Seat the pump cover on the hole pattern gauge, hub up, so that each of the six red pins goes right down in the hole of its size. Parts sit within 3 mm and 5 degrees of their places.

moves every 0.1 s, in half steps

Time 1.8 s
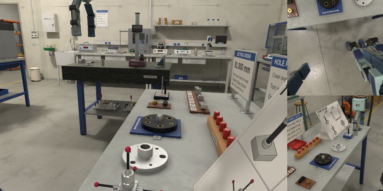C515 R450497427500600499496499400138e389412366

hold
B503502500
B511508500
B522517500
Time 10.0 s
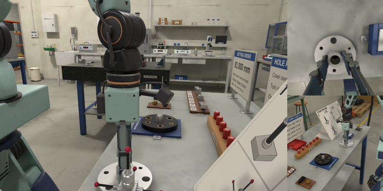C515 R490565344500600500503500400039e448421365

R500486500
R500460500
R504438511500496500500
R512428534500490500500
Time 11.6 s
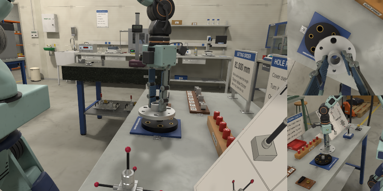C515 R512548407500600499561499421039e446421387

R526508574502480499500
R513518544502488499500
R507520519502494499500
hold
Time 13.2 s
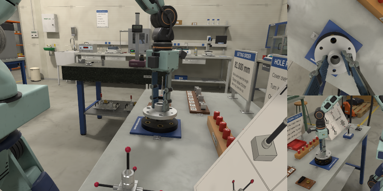C515 R515552416500600500567500426039e451425392

R500504506
R499506503
R500508500
R500510500
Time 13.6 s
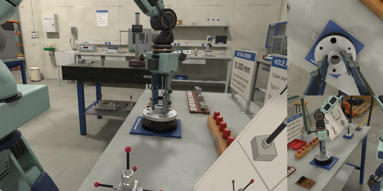C515 R515554417500600500567500425039e452426392

R500510500
R500508500
R500508500
R500508500
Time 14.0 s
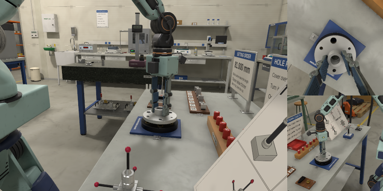C515 R515557417500600500567500425039e453427393

R500510500
R500508500
R500508500
R497508499
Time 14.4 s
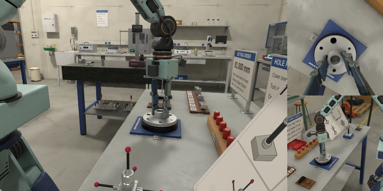C515 R515559417500600500567500425039e454428394

hold
R500502500
R500502500
hold
R500498500
hold
hold
hold
R500500500500500500511
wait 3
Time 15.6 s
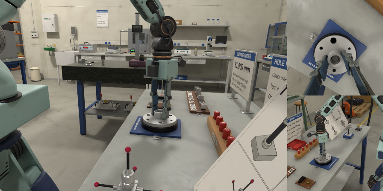C515 R515559417500600500567500425039e455429394

hold
hold
hold
R500480500
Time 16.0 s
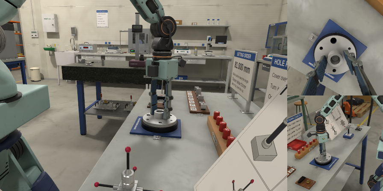C515 R515559417500600500567500425050e455429394

R501456497
R524450479500496500500
R553460456500494500483
R573478443500492500500
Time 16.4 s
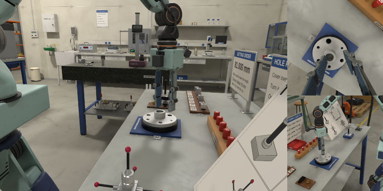C515 R520550412500600500568500427047e453426390

R579492436500490500500
R583498433500490500500
R583502433500490500500
R584500432499490498500
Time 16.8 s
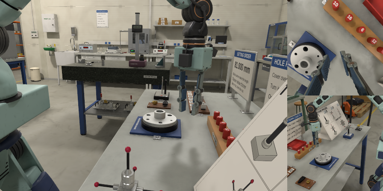C515 R538549398500600500574500432033e464434383

R583500435499490498500
R580502438499490498500
R576504439499490498500
R556512455
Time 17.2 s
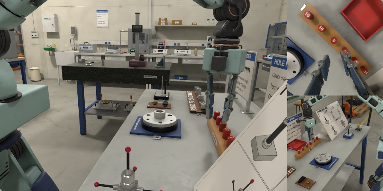C515 R555549384500600500579500438033e475445377

R531520474499496498500
R514516491
hold
hold
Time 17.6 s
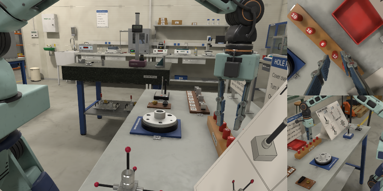C515 R560552381500600500580500440033e478449375

hold
R500500500
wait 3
R501500502
hold
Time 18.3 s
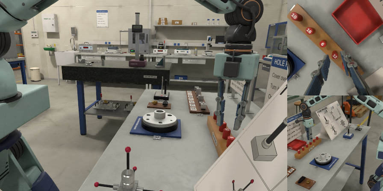C515 R560552381500600500580500440033e478449375

hold
hold
R499512498
R499522498
R497530499
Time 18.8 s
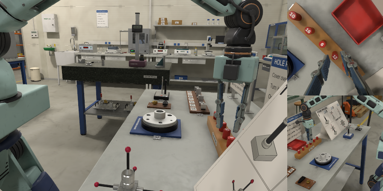C515 R560555381500600500580500440033e478450375

R497530499
R499522498
R500510500
hold
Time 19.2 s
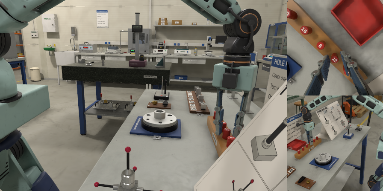C515 R559559380500600500580500440033e479451375

hold
R500500500500500500467
hold
hold
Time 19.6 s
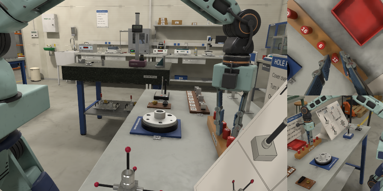C515 R559559381500600500580500440024e479451375

hold
hold
hold
R500496500
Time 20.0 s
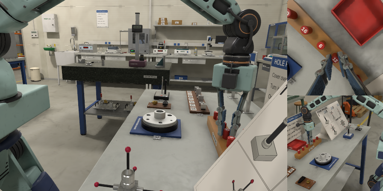C515 R559559381500600500580500440018e479451375

R500476500
R498452501
R489434506
R477430512
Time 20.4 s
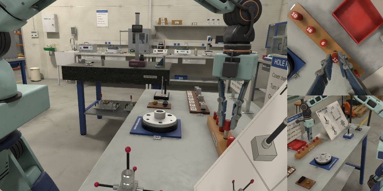C515 R558550381501600500580500440018e476447375

R454446527
R431470539
R418488545
R415494547
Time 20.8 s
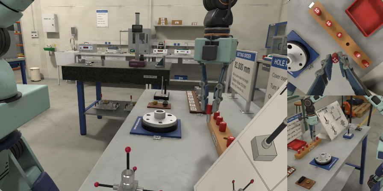C515 R545542388501600500580499440018e465434378

R413498547
R415500547
R415502547
R418504545
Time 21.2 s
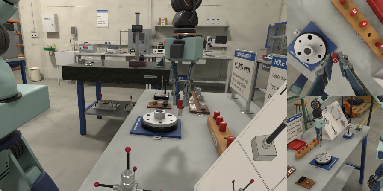C515 R526542399501600500580499439018e453425381

R429518540
R447532529e485494518
R472538516e501504516
R491532505
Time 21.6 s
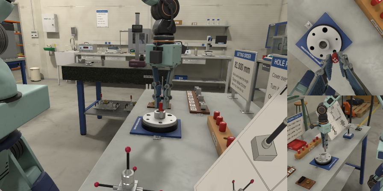C515 R514548405501600500580499440018e449422385

R500518500
hold
R500500500
hold
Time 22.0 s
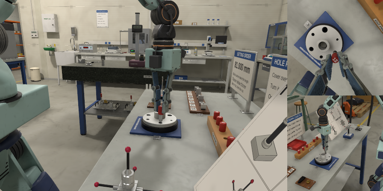C515 R514551405500600500580500440018e450423385

hold
R500504500
R500508500
R500510500
R499510498
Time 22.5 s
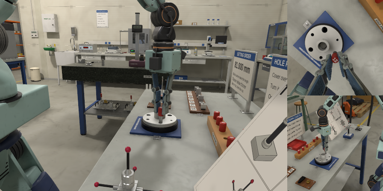C515 R514552405500600500580500440018e451424385

R497510499
R500510500
R500510500
R500512500
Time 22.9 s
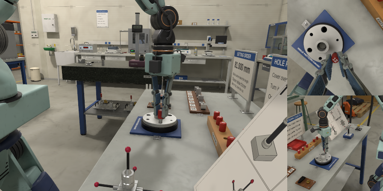C515 R514554405500600500580500440018e452425386

R500512500
R500512500
R500510500
R500510500
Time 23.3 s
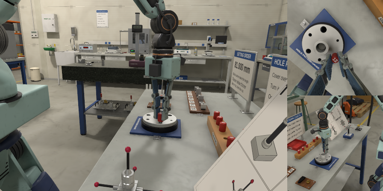C515 R514557405500600500580500440018e453426386

R500512500
R500512500
R500510500
hold
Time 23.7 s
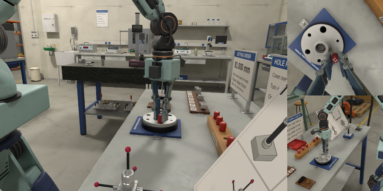C515 R514558405501600500580499440018e454426386

R500500500
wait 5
R500502500500500500510
R500502500500500500508
hold
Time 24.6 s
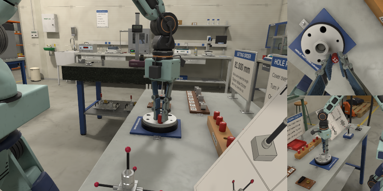C515 R514558405501600500580500440018e454426386

hold
hold
hold
hold
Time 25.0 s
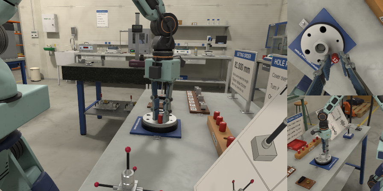C515 R514558405500600500580500440026e454426386

hold
R500492500
R500470500
R506450494
R532448472
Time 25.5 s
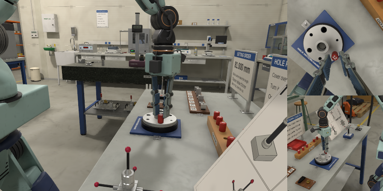C515 R515552405501600500580499440026e451424385

R559464450501500502507
R575484436
R580496432
R580500432
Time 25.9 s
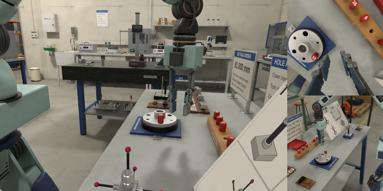C515 R529547392499600500580501440033e458428379

R581500429
R581500429
R581502429
R575508436
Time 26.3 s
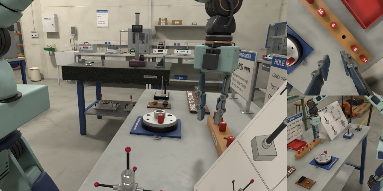C515 R547547377499600501580501440033e469438373

R565514443
R544522461
R523526481
R509516495
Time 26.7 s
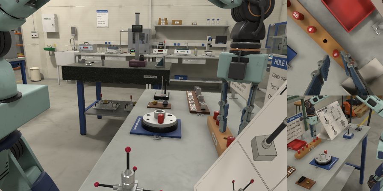C515 R557552368499600501580501440033e477447369

hold
hold
hold
R500502500
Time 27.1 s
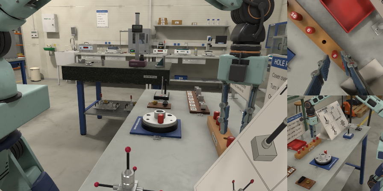C515 R557552368500600500580500440033e477447369

R498512501
R498522501
R500528500
R501528502499502498500
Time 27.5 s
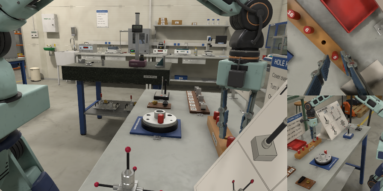C515 R557556368500600500580500440033e478449369

R500520500
R500510500
hold
hold
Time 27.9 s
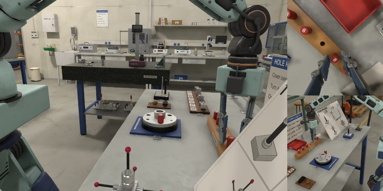C515 R557559368500600500579500439033e478449369

R500500500500500500467
hold
hold
hold
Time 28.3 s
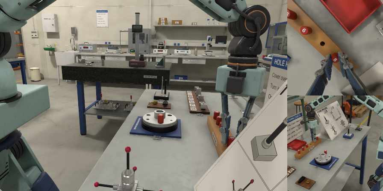C515 R557559368500600500579500439019e478449369

hold
hold
R500496500
R498472501
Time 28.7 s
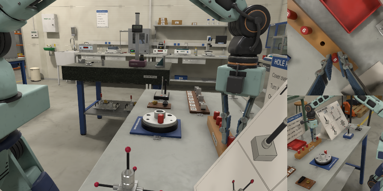C515 R557558368500600500579500439018e478449369

R497446503
R489428517
R476430534
R459452559
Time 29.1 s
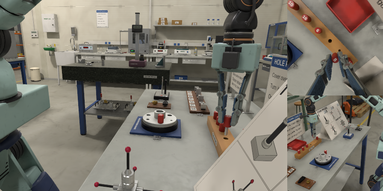C515 R554544373501600500579499439018e473442371

R445474580
R440492589
R440498589
R438500589
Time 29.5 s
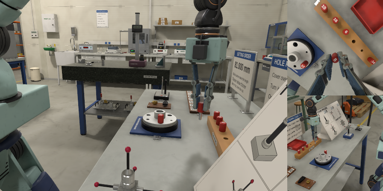C515 R541542392501600500579499439018e464433379

R438500589
R438500589
R438500589
R438500589
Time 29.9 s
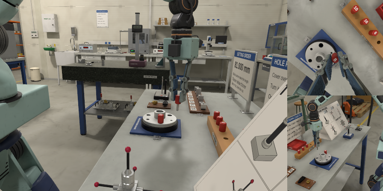C515 R527542412501600499579499439018e456427386

R439502587e471488538
R445514580e479496537
R455530565501500502500e492504532
R475538538
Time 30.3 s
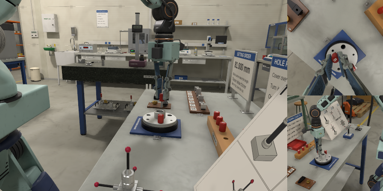C515 R516547428500600499579499439018e451426394

R492538513
R500524500
hold
hold
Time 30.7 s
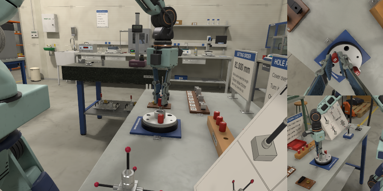C515 R516551428500600500579500439018e453428395

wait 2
R500502500
hold
R497506499
R497510499
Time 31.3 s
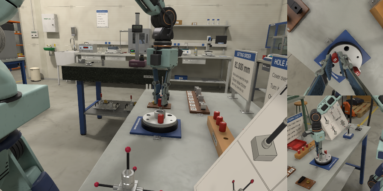C515 R516551428500600500579500439018e453428395

R500512500
R500512500
R500512500
R500510500
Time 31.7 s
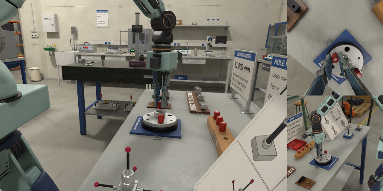C515 R516554428500600500579500439018e454429396

R500510500
R500512500
R500512500
R500512500
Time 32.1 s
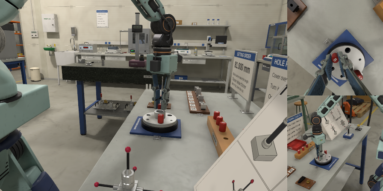C515 R516557428500600500579500439018e455430397

R500510500
R500510500
R500510500
hold
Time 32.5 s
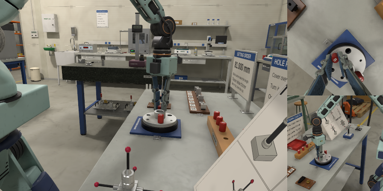C515 R516558428501600500579499439018e456431397

hold
R502502499
hold
hold
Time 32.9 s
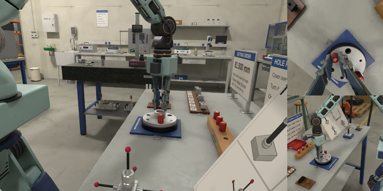C515 R516558428500600500579500439018e456431397

R500502500
R500500500
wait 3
R500500500500500500510
R500500500500500500508
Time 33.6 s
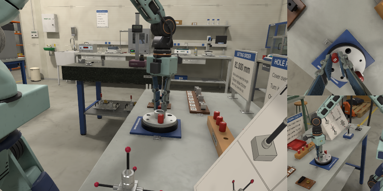C515 R516558428500600500579500439023e456431397

hold
hold
R500498500
R500482500
R502464499
